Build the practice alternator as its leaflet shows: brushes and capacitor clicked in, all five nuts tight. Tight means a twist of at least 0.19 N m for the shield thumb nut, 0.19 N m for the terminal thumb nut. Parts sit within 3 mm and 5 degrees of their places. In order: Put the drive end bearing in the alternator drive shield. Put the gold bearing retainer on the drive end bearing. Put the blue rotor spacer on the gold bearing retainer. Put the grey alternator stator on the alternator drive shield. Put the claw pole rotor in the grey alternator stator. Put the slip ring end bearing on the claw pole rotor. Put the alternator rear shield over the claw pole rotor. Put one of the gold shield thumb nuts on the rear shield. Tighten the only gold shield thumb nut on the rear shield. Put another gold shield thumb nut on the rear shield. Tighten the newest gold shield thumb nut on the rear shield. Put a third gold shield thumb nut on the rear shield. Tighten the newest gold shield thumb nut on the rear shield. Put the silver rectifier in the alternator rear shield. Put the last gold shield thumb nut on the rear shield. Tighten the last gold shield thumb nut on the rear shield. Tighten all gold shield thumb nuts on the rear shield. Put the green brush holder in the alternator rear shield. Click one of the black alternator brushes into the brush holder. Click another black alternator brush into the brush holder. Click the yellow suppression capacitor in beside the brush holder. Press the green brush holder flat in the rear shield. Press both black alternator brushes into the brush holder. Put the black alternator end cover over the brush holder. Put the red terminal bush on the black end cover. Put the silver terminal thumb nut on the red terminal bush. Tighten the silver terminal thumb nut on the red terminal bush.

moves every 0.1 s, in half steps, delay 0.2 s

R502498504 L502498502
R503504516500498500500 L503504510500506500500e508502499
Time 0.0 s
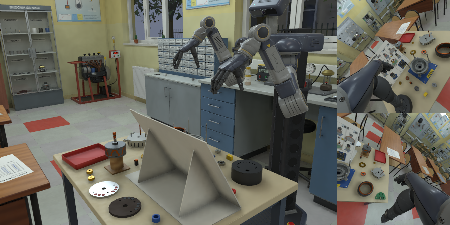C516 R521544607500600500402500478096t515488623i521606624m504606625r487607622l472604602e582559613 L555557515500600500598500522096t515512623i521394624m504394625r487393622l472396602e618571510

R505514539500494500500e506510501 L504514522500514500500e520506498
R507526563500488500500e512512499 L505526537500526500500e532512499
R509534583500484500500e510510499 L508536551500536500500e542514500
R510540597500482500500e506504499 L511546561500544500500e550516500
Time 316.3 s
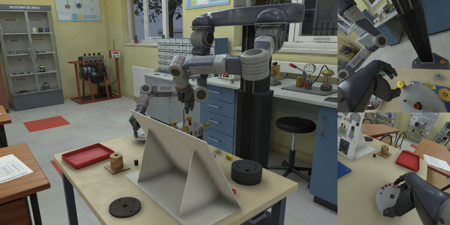C516 R462624583528592473430500428054t515501625i516593626m507545563r490543556l478541551e540585629 L518582552500600500473500404033t515477624i524429625m506429625r490459566l479461560e573527486

L473476470500436500500e542486480
L469490465502430500500e548492480
L469496465502428500500e544492484
L469498465500426500500e539486485
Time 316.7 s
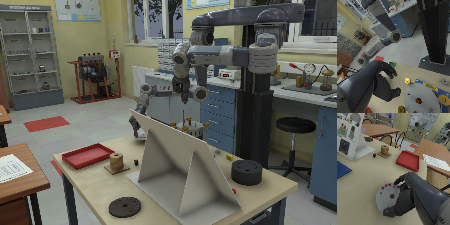C516 R462624583528592473430500428054t515501625i516593626m507545563r490543556l478541551e540585629 L513574546500600500512500401033t515477624i524429625m506429625r490459566l479461560e581523482

L469498467500426502500e531478489
L469504467500430502500e523478492
L471518469500436500500e515478493
L478544478500452500500
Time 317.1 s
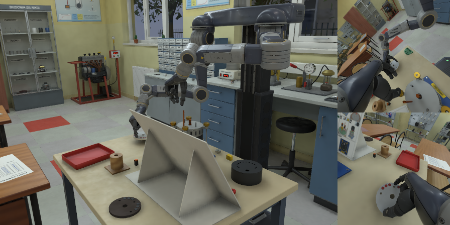C516 R462624583528592473430500428054t515501625i516593626m507545563r490543556l478541551e540585629 L506573539500600500562500422033t515477624i524429625m506429625r490459566l479461560e588519479

L487564487500468500500
L494564495500484500500
L500552500500494502500e498522504
L504528502e496510504
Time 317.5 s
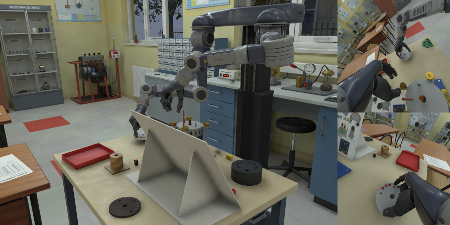C516 R462624583528592473430500428054t515501625i516593626m507545563r490543556l478541551e540586629 L501584534500600500584500446033t515477624i524429625m506429625r490459566l479461560e588521480

L504508502e498504502
Le500502500
hold
L502500500
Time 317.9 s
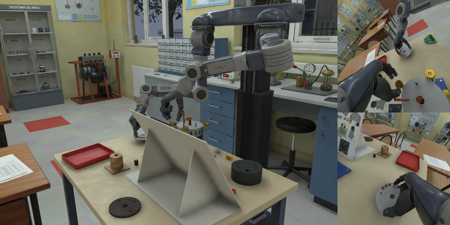C516 R462624583528592473430500428054t515501625i516593626m507545563r490543556l478541551e540585629 L501589534500600501585501447033t515477624i524429625m506429625r490459566l479461560e588522480

L502510500498500500500
L502522500498500498500
L502524500
L504524500t500496500i499504500m500504500
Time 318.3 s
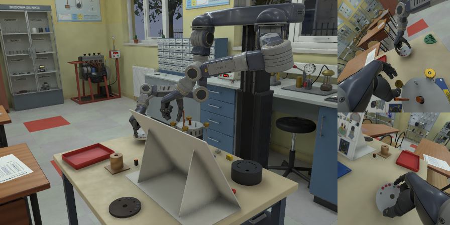C516 R462624583528592473430500428054t515501625i516593626m507545563r490543556l478541551e540585629 L501590534500600500585500447033t515477624i524429625m506429625r490459566l479461560e588523480

L506516501500504500500t501488500i499512500m500511500
L506504501500506502500i500512500m500511500
L502498500500506502500t500497500i500503500m500502500
L502500502500506500500t501492497i499503498m500500498r500500499l500500499
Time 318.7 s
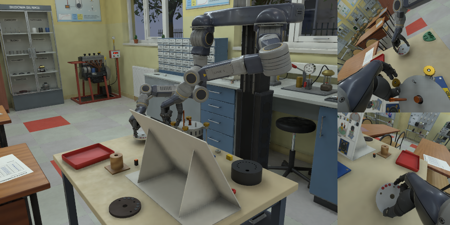C516 R462624583528592473430500428054t515501625i516593626m507545563r490543556l478541551e540585629 L501595534501600499583499445020t515471625i524436626m507436625r490459566l479461560e587525481

L502500502500506500500t502478491i498510495m499507495r500500497l500500497
L502500502500512500500t504467484i497516493m499514493l501500497
L500498502500532500500t504469486r500500497
L500498502500554500500t504469485i497518493m500514494r500500497l501499498
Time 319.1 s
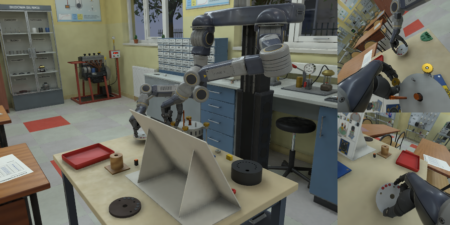C516 R462624583528592473430500428054t515501625i516593626m507545563r490543556l478541551e540585629 L501595533501600499581499441016t515468624i524437625m506438624r490459564l478461558e587527481

L500498504502566500500t502469486l501500498e469524515
L502498504502568500500m500513495r500500497l500500498
L503498506500568500500t497469486i497519493m500511495l500500498
L505498506500564500500t494469486m500509496r500499497l500500498
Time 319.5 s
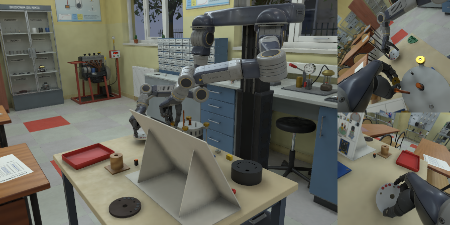C516 R462624583528592473430500428054t515501625i516593626m507545563r490543556l478541551e540585629 L501595533501600499557499418014t520467623i524436625m506440623r490459561l479460555e584530483

L507496507500542500500t491469486l500499498e465498515
Le481494506
Lt488470485r500499498l500499499
hold
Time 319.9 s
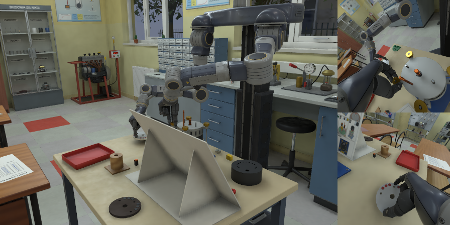C516 R462624583528592473430500428054t515501625i516593626m507545563r490543556l478541551e540585630 L500595533500600500518500402012t525466623i523436625m506442623r490459558l479460553e575532487

L504498502500504500500
L502498502500522500500t490469486i499517494m500512495r499499499l500499499
L500498502500536500500
L500498502500528502500t489469485
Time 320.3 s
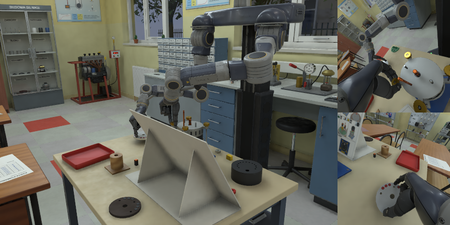C516 R463624583528592473430500428054t515501625i516593626m507545563r490543556l478541551e540585630 L501595534500600500515500401013t522467623i522438625m506439624r490458556l478459552e573532488

Lt488469485i497512495m500513494
hold
hold
L500498502500500500500t487470485i498512495
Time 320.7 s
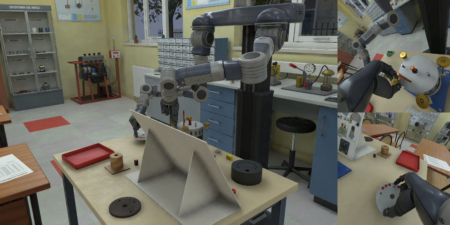C516 R462624583528592473430500428054t515501625i516593626m507545563r490543556l478541551e540585629 L502595534500600500499500400012t522466623i523441624m506438624r490457556l478458551e571532489

hold
L500498502
hold
Lt495481493i499507498m500509496
Lt498497499i500501499m500502499
Lt500501500i500499500m500499500
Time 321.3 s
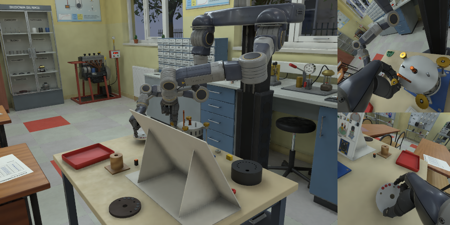C516 R462624583528592473430500428054t515501625i516593626m507545563r490543556l478541551e540585629 L502595534500600501500501400012t521466623i524441624m506438625r490457556l478458551e571533489

Lt499502500i500498500m500497500
Lt498503500i500497500m500496500
Lt497507500i500493500m500494500r500501501l500501501
Lt494509500i500491500m500494500r500501502l500500503
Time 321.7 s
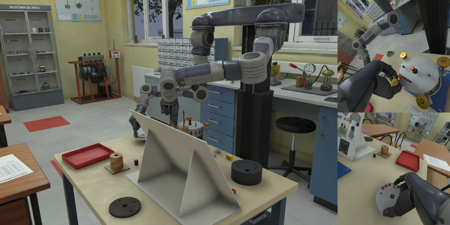C516 R462624583528592473430500428054t515501625i516593626m507545563r490543556l478541551e540585629 L502595534500600501499501400018t523470624i524438624m506435624r490457556l478458551e571532489

L502500500t493508500i500494501m500496501r500502506l501502505
Lt496503501i500497501r500501504l501501503
Lr501502504l501502505
Lr501502503
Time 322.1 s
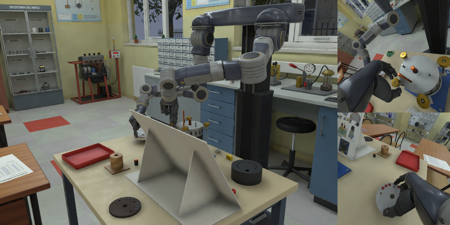C516 R462624583528592473430500428054t515501625i516593626m507545563r490543556l478541551e540585629 L501595534500600501499501400034t516479624i524430625m506429625r490459561l478460555e571532489

Lt499499500i499499500m501499500r500501503
Ll500500502
Lr500499501l500500501
Lr500499501
L502496502r500499501
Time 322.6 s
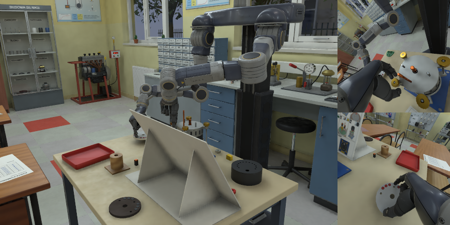C516 R462624583528592473430500428054t515501625i516593626m507545563r490543556l478541551e540585629 L501595534500600500499500400034t515478625i523429625m507428625r490460565l478461560e571532489

L500490502498500500500r500500501
L498482502r500500501
L500476502498500500500
L502466502
L504452500
